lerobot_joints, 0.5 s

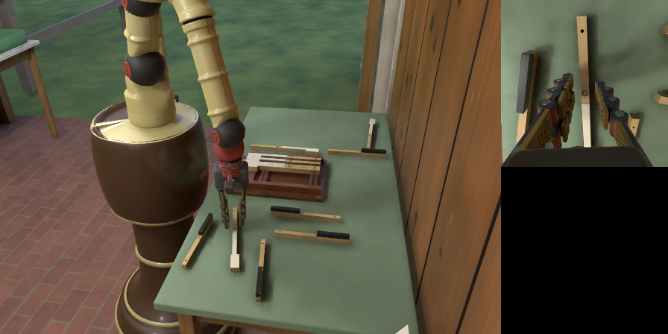R joints 32 14 42 102 0 21 -143, 420 -240 865, 0 0 -100, 93 37 0, 29. Torso joints 277. Base. Camera 832 -1145 1640, -31 80 -52, 94 35 -3
{"j1.pos": 31.7, "j2.pos": 14.5, "j3.pos": 41.9, "j4.pos": 102.2, "j5.pos": -0.2, "j6.pos": 21.4, "j7.pos": -143.1, "grip.pos": 22, "t1.pos": 277.4, "forward.pos": 0.0, "left.pos": 0.0, "turn_left.pos": 0.0}

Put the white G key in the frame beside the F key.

{"j1.pos": 31.7, "j2.pos": 16.2, "j3.pos": 42.8, "j4.pos": 101.1, "j5.pos": -0.2, "j6.pos": 19.8, "j7.pos": -143.1, "grip.pos": 22, "t1.pos": 277.4, "forward.pos": 0.0, "left.pos": 0.0, "turn_left.pos": 0.0}
